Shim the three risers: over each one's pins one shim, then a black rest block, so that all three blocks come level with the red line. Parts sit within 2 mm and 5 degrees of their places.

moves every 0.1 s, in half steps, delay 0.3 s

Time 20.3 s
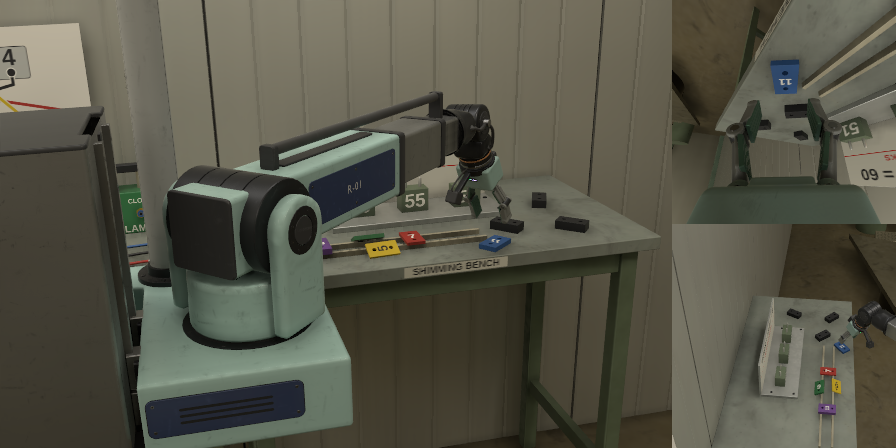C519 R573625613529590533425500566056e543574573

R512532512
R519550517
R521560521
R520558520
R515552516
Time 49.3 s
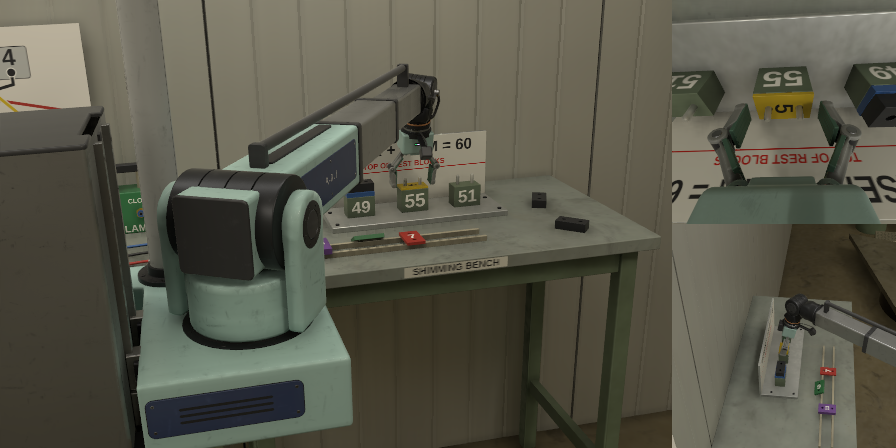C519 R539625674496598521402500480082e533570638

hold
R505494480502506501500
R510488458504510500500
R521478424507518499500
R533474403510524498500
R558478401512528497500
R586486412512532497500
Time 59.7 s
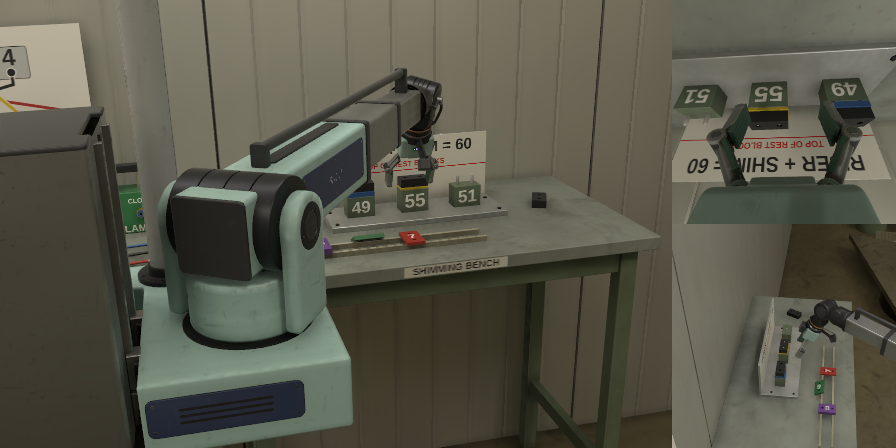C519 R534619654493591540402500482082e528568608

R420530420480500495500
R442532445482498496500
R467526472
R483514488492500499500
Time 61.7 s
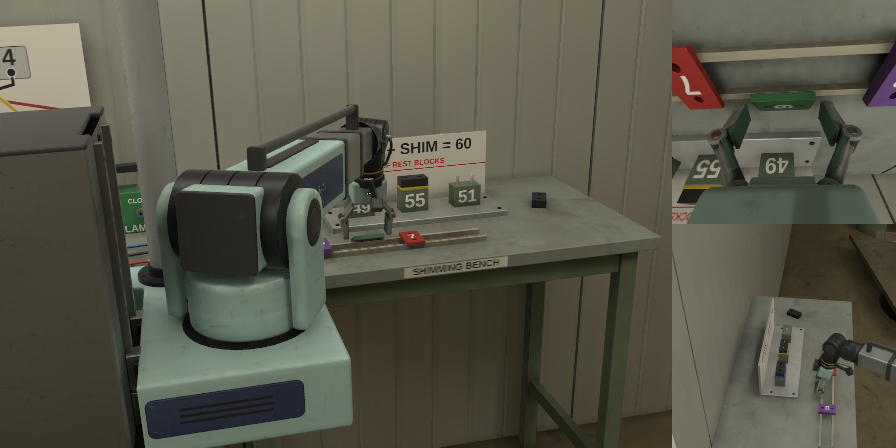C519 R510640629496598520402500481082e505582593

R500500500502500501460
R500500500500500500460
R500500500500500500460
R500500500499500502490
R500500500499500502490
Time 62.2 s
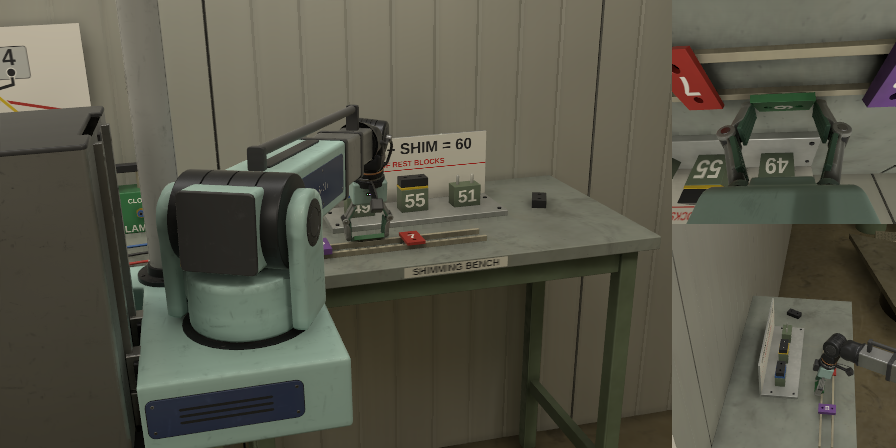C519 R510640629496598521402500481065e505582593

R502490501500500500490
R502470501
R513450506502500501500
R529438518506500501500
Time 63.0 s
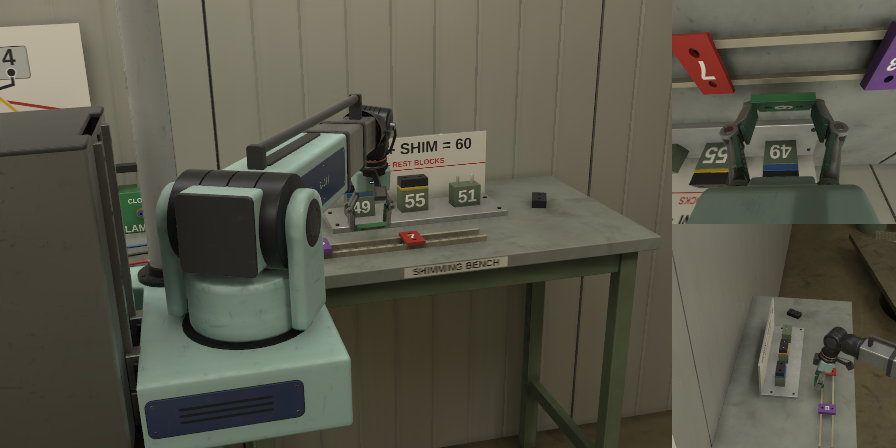C519 R513632631496597523402500481065e507577594

R614470569523500504500
R615470570523500504500
R616470568523500504500
R617470571523500504500
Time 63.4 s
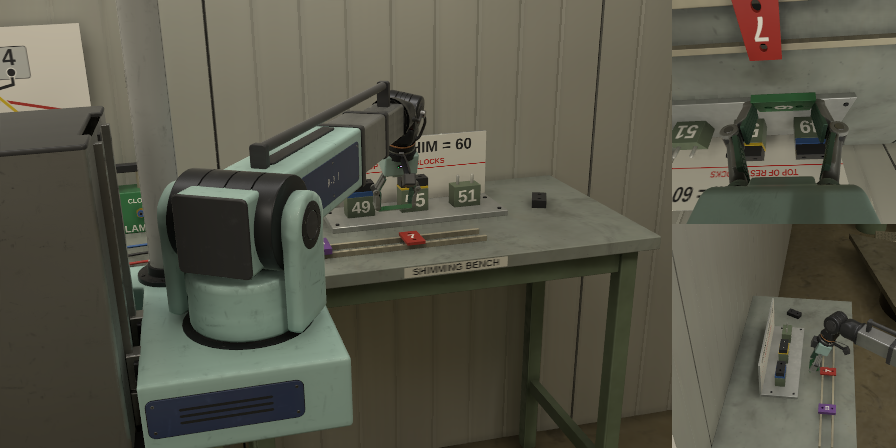C519 R528626640493594532402500481065e521572598

R615470570523500504500
R615470570523500504500
R612472573523502504500
R606474581524502504500
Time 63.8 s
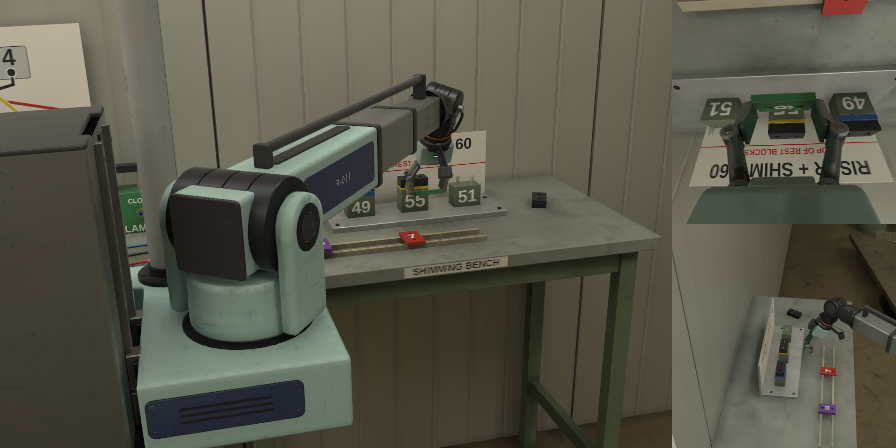C519 R547621651491590544402500481065e539570603

R590480587524500504500
R566486592523500504500
R540492586521500503500
R516498575516502503500
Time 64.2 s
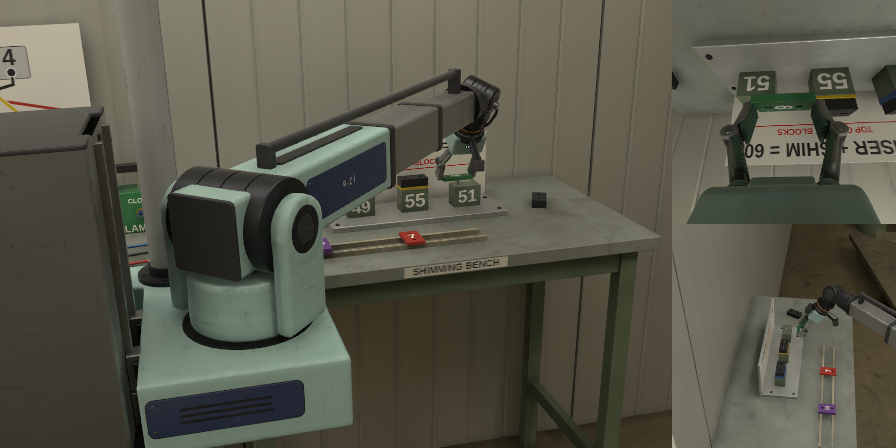C519 R565617663489583554402500481065e556569610

R504502554
R498502532506500501500
hold
hold
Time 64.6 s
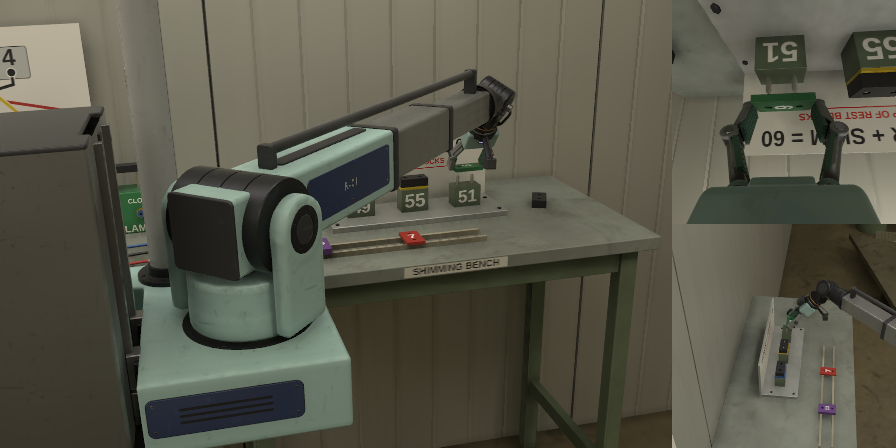C519 R571615677488577563402500481065e565571619

hold
hold
R500504500
R499510502
R499514502
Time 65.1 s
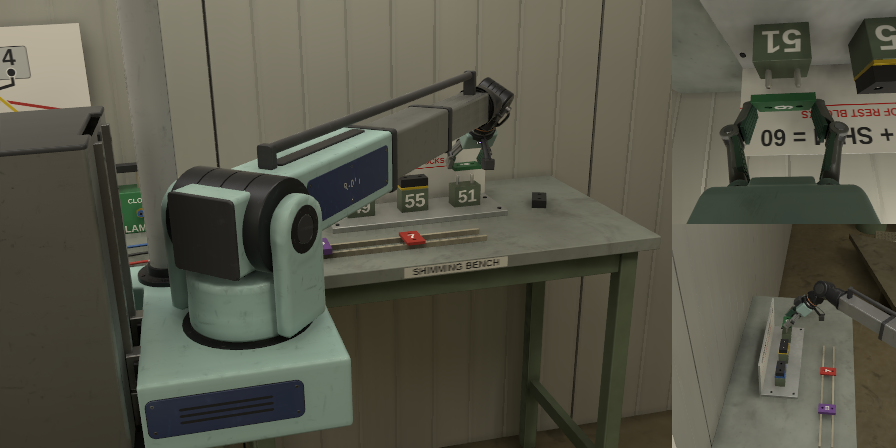C519 R571616680488575564402500481065e565573622

R499514502
R500516500498502499500
R500520500
R500526500
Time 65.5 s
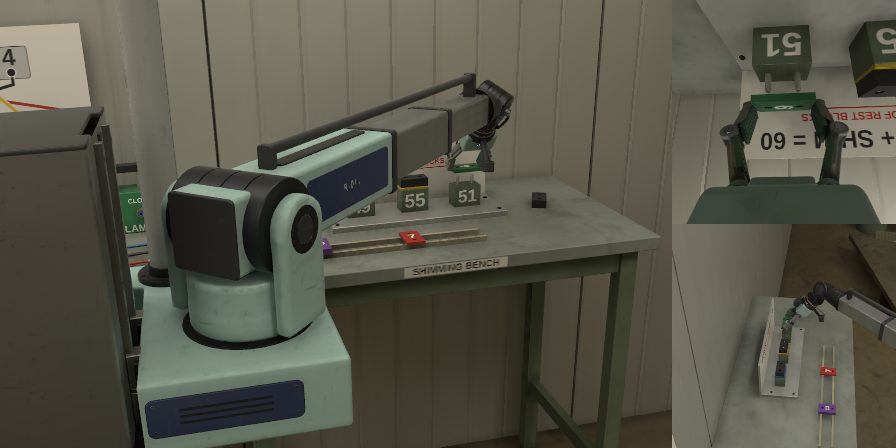C519 R571617680488575564402500481065e565574622

R500530500500500500500
R500532500
R500532500
R500524500
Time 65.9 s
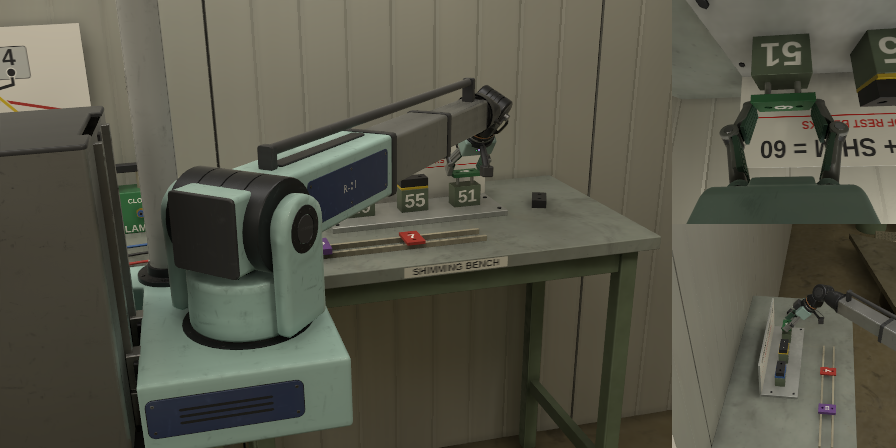C519 R571621680488576564402500482065e565576622

hold
hold
hold
R500502500500500500517
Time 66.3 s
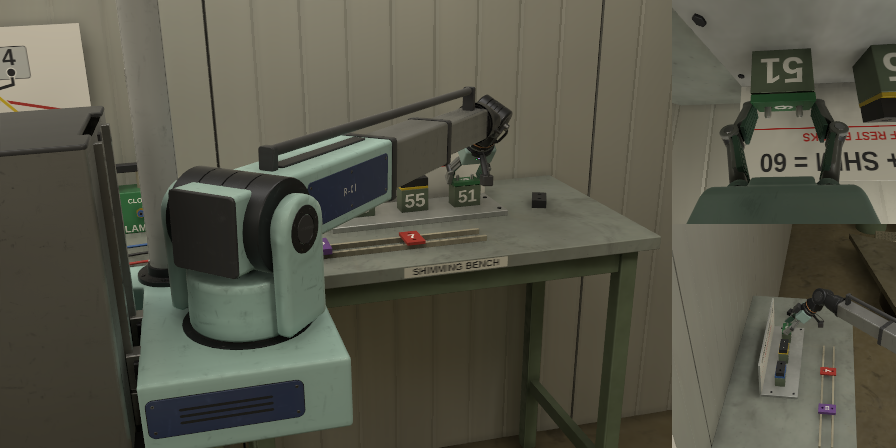C519 R571625680488576564402500481065e565581622

hold
hold
hold
hold
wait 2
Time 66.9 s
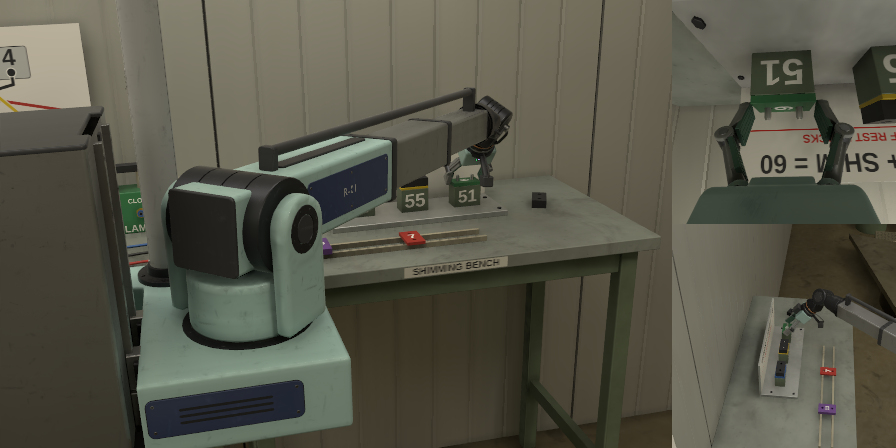C519 R571626680488576564402500481081e565581622

hold
R503488484497504501500
R509478467496508500500
R522462446493514501500
R537458438491520500500
R564466452489524499500
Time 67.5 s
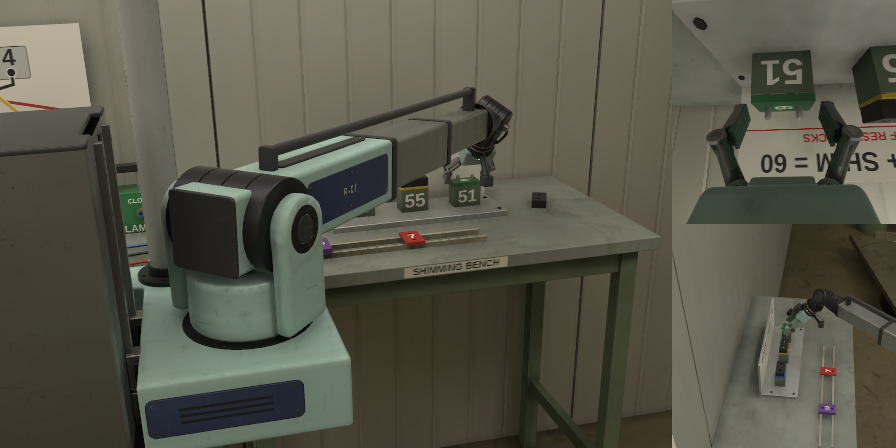C519 R571625679488576564402500482082e565581622

R588480476487526499500
R610494504487526500500
R622506521487526500468
R627512529487526500500
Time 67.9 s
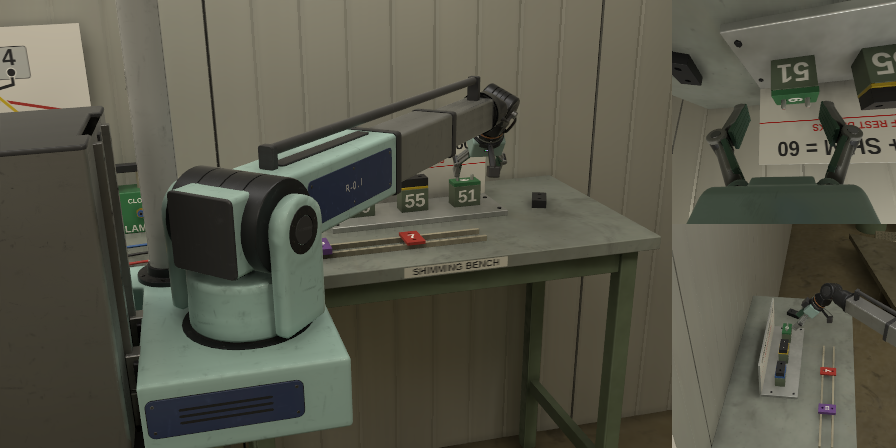C519 R578619670495579561400499493082e566574615

R630516533487526500500
R626526533487526499500
R614536534487526499500
R586544528489524499500
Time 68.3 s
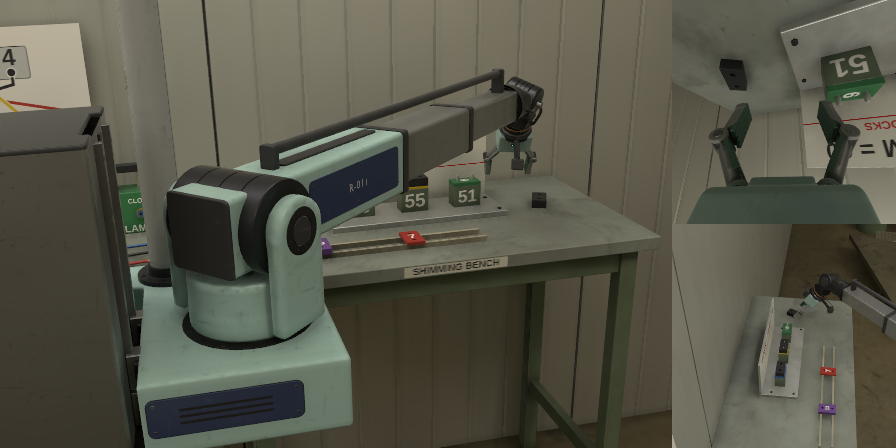C519 R597620673503583555400499508071e579572620

R556544521491520500500
R527532512
hold
R504506502498504499500
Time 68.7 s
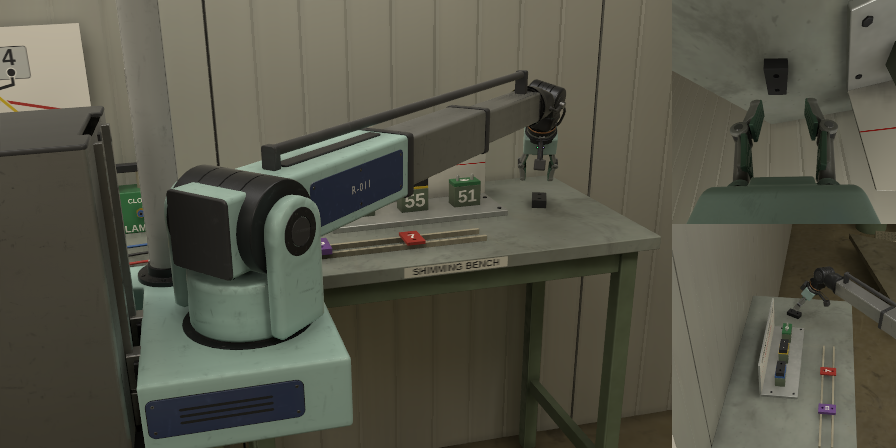C519 R615625678510587548402499521050e593575630

hold
hold
hold
R500516513
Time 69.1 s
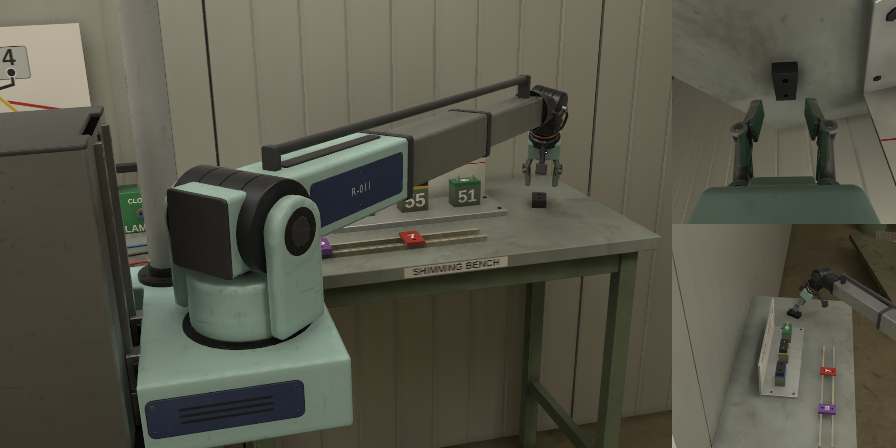C519 R617628679512588546403500526050e595578633

R502534525
R505548533
R506554531
R504550524
R501544516
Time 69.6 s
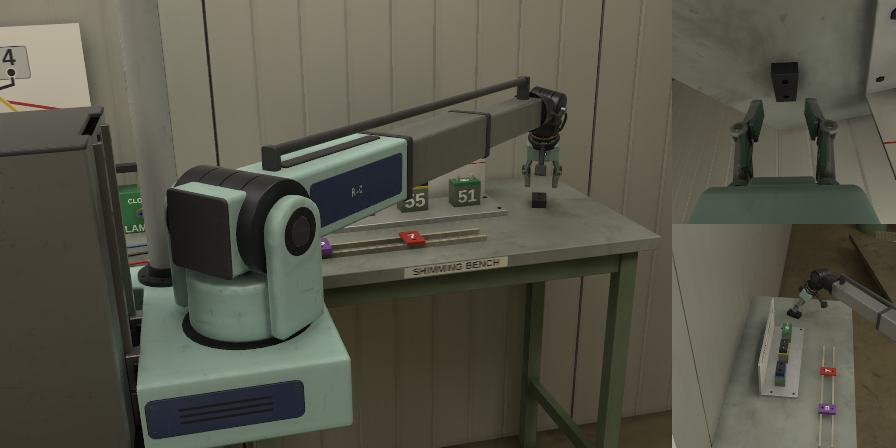C519 R617630681512588546403500526050e595579634

R500530509
R500516504
hold
hold
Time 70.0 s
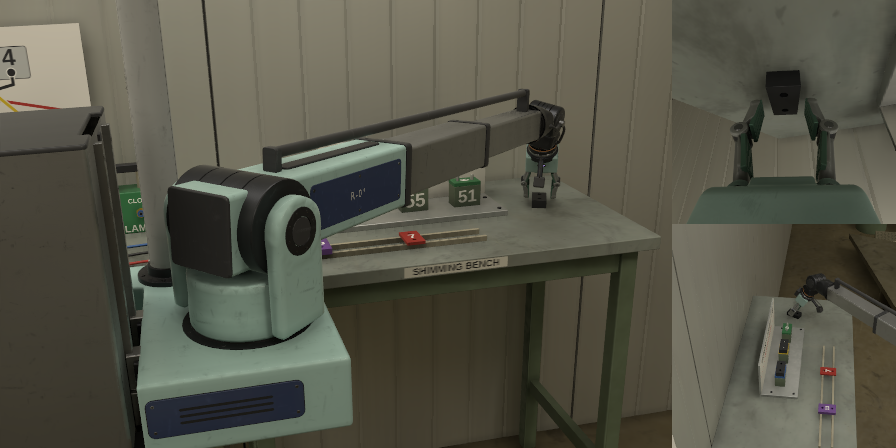C519 R618638685512588546403500526050e596587639

hold
R500500500500500500460
R500500500500500500460
R500500500500500500460
R500500500500500500460
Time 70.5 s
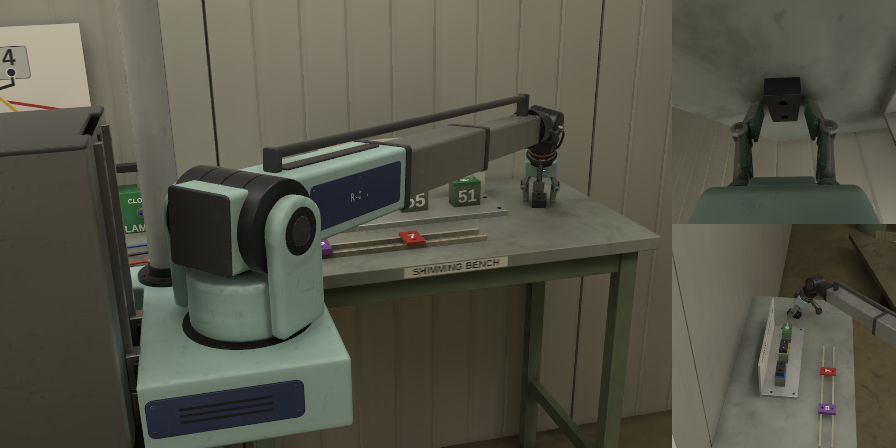C519 R618640686512588546403500526050e596588639

R500500500500500500490
R500500500500500500490
R500488500500500500490
R500466500
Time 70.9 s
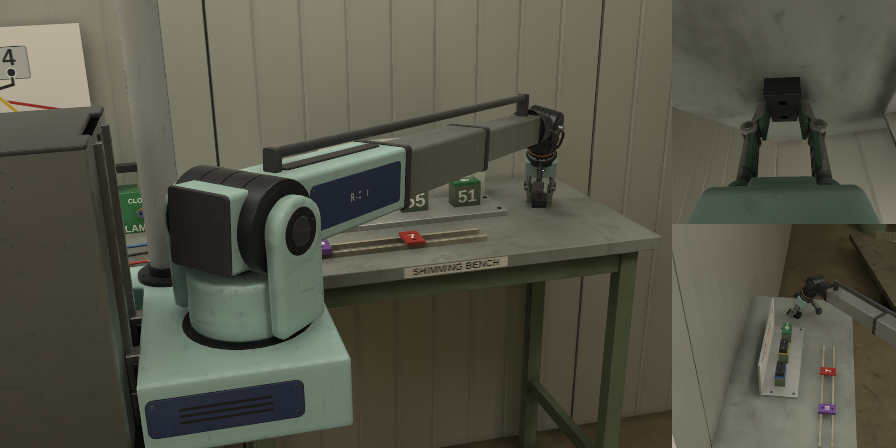C519 R618640686512588546403500526034e596588639

R493442497
R483422490500504500500
R468420483500514500500
R451428478500528500500
R434442470500540500500
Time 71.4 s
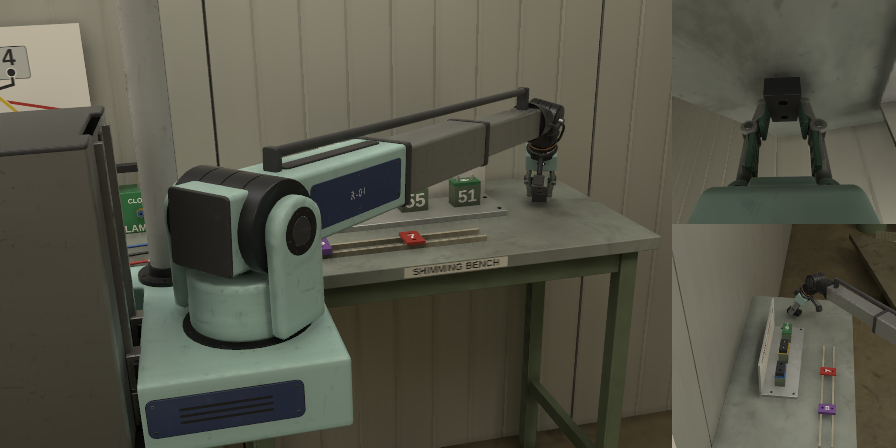C519 R617635685512588546403500526034e596585639

R424454465500546500500
R417460460501550498500
R412464458501550498500
R410468457500552500500
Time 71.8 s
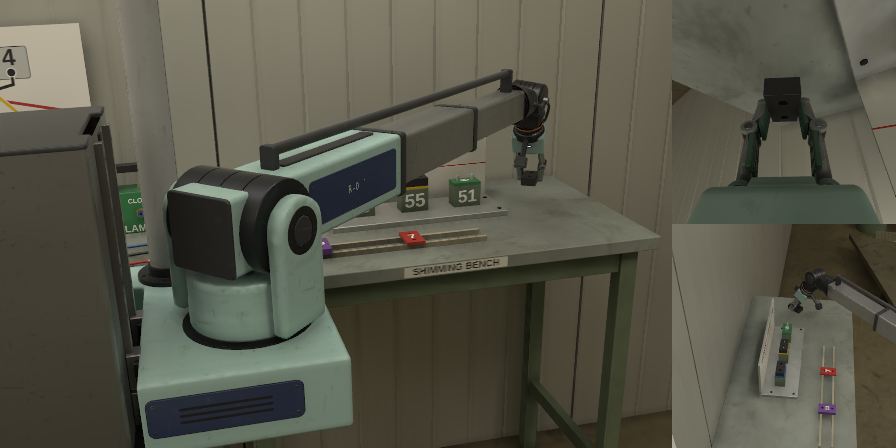C519 R609625682519588543409500541034e587575637

R409468459500552500500
R413468460500552500500
R415470466500552500500
R420474477500550500500
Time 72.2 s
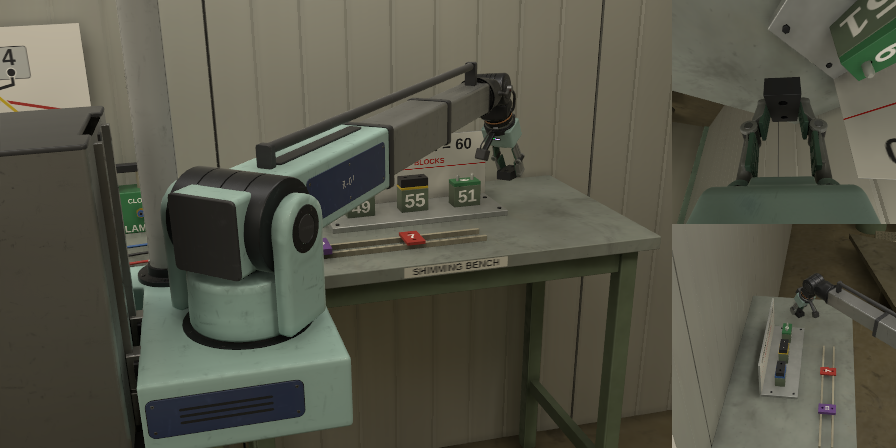C519 R595619675531588536424500565034e568570633

R428480494500550500500
R437486513500552500500
R446492532500552500500
R456498544500548500500
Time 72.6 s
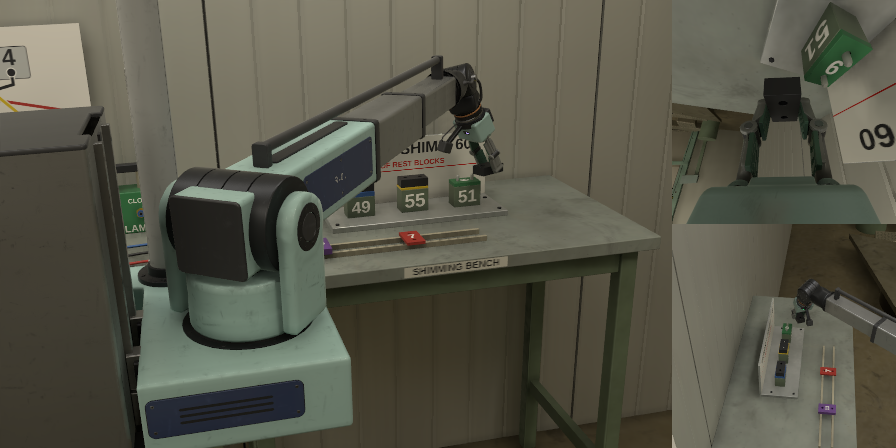C519 R582615670540588526445500583034e550566632

R468502551500542500500
R480504544500532500500
R489502530
hold
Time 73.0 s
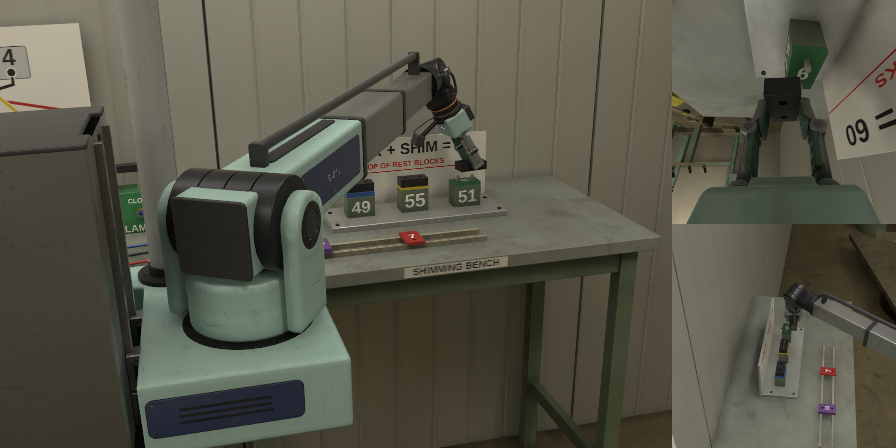C519 R573614675545588514470500595034e539564642

hold
hold
hold
R500508500
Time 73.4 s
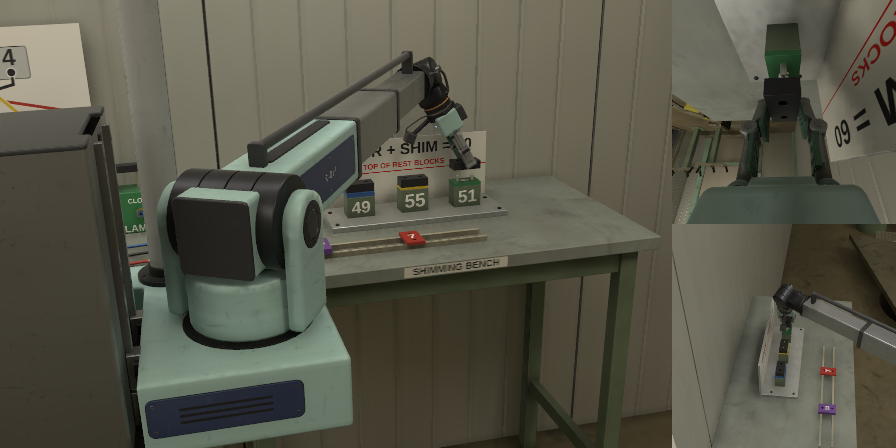C519 R572614680547588509481500598034e537565651

R502518501
R502524501
R500524500
R500520500
R498518499
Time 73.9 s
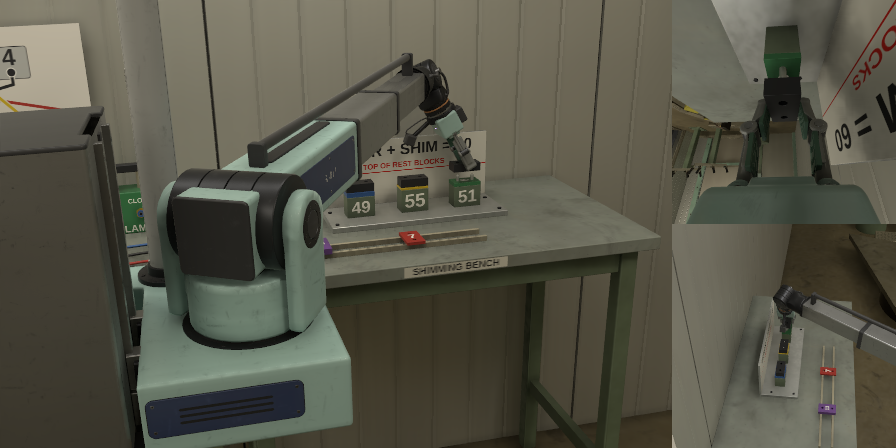C519 R572616680547588509481500598034e537566651

R500518500
R500518500
hold
hold
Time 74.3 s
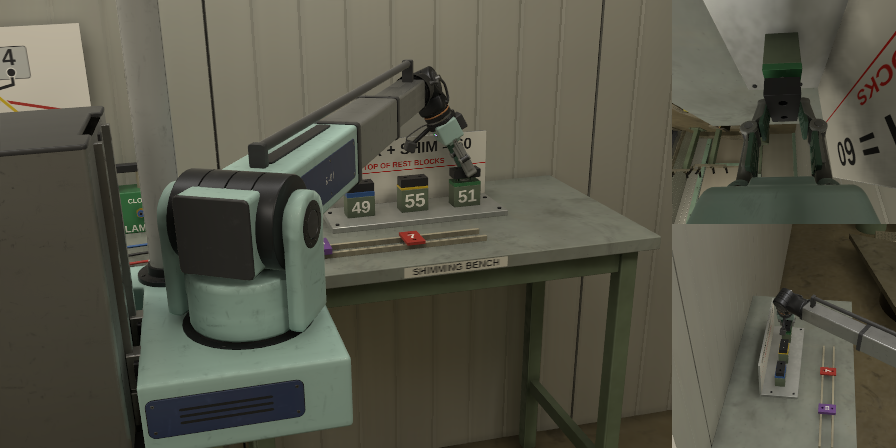C519 R572620680547588509481500598034e537570652

hold
R498502499500500500516
hold
hold
hold
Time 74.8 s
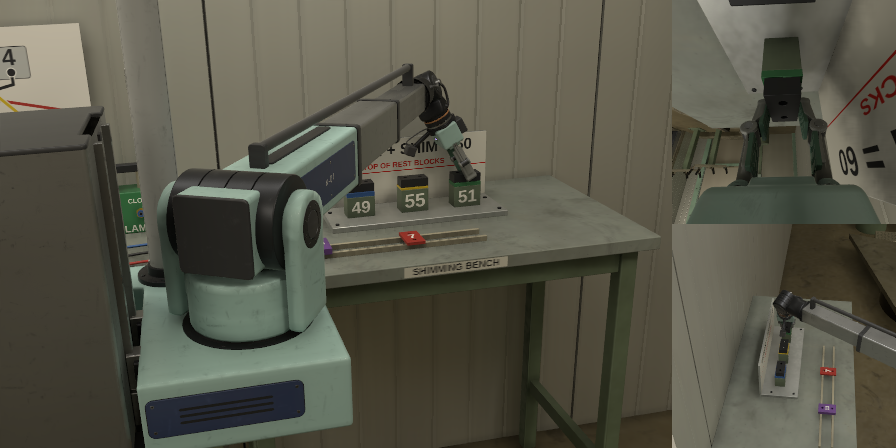C519 R572622680547588509481500598034e537572652

hold
hold
R496482498
R494462495
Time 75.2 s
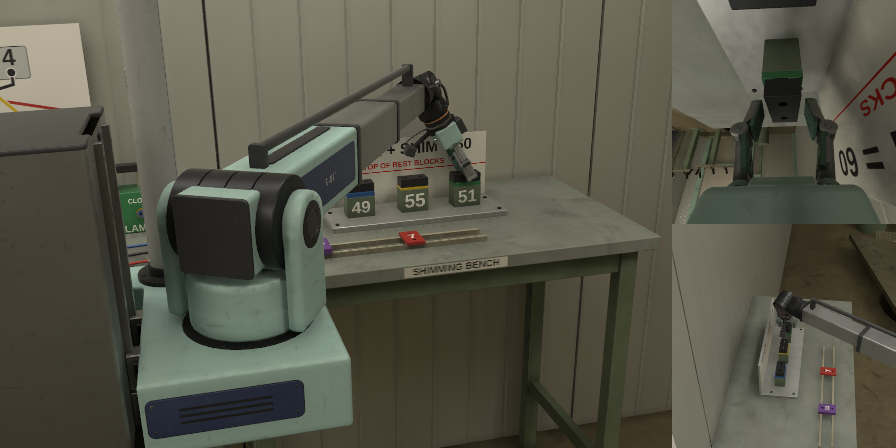C519 R572622680547588509481500598050e537572652

R492432483
R493412466
R501406441
R509414418500500500540
R516424406500500500540
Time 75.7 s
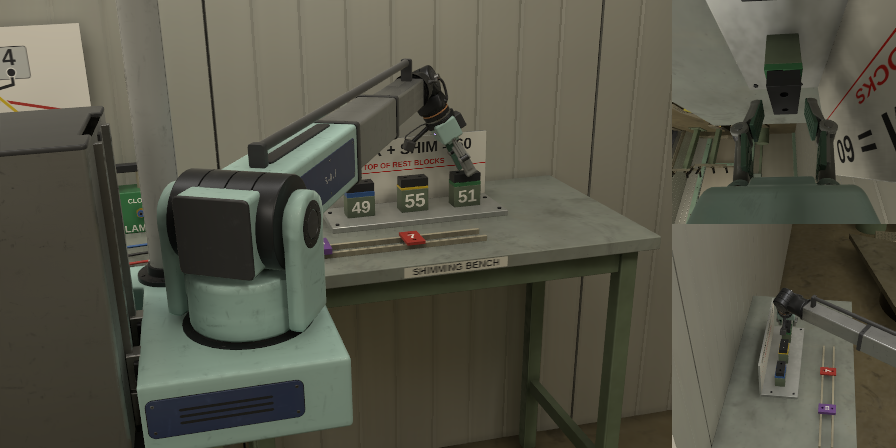C519 R571617679547588509481500598050e536568651

R517434405500500500540
R515446419500500500540
R513460438
R508476464
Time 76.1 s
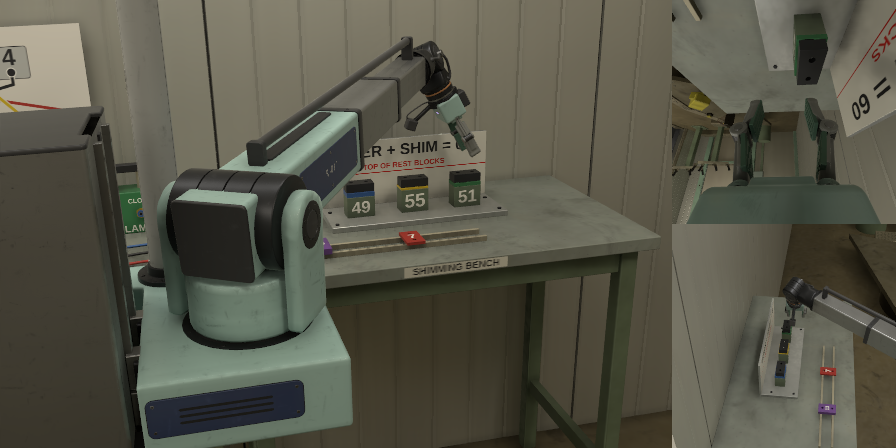C519 R572603668547588509481500598056e536555640

hold
R501496494
R501500498
hold
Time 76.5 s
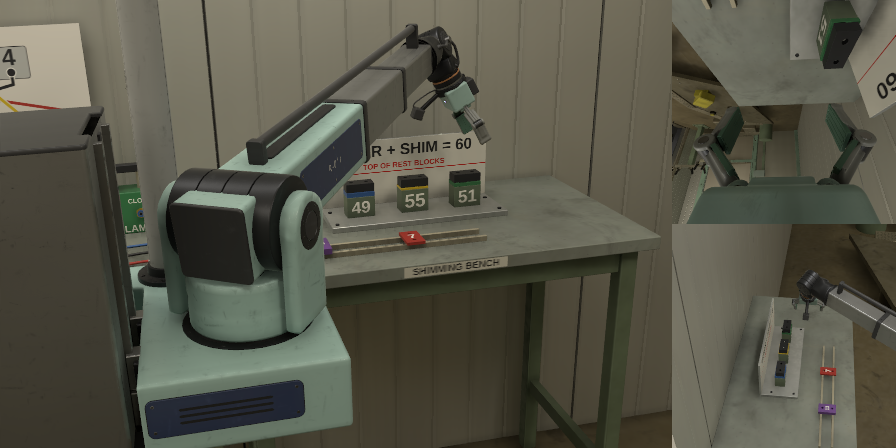C519 R574596657547588509480500598095e538549629

hold
hold
hold
hold
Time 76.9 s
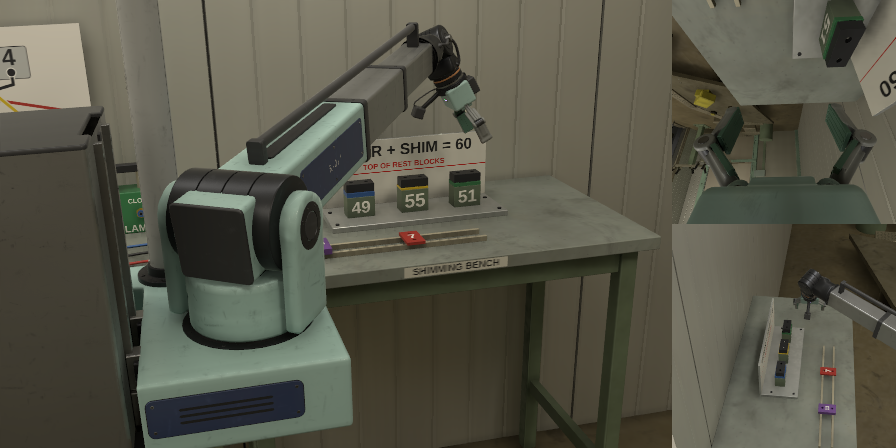C519 R574595656547588509481500598095e538548628

hold
hold
hold
hold
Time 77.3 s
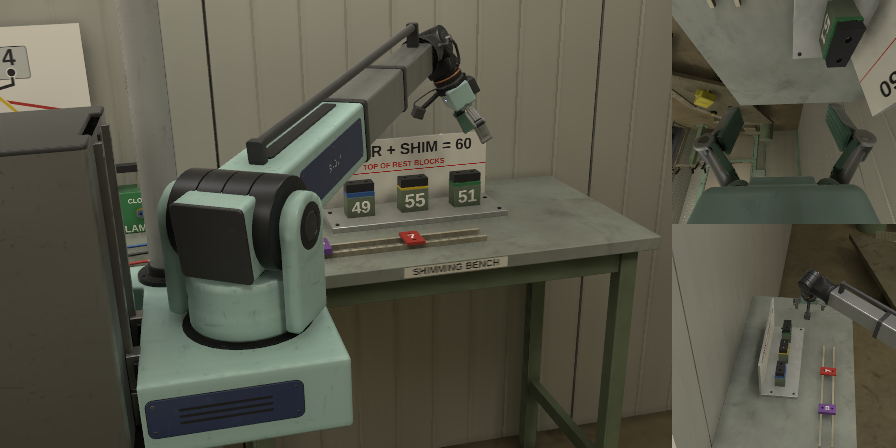C519 R574595656547588509481500598095e538548628

hold
hold
hold
hold
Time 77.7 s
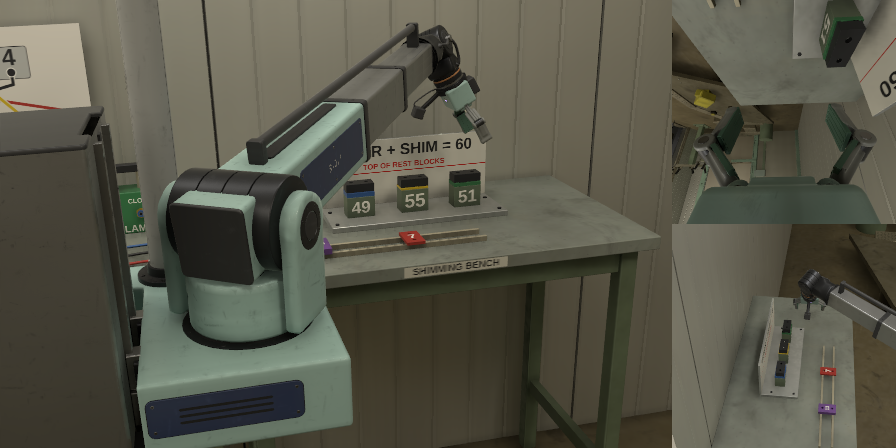C519 R574595656547588509481500598095e538548628

done
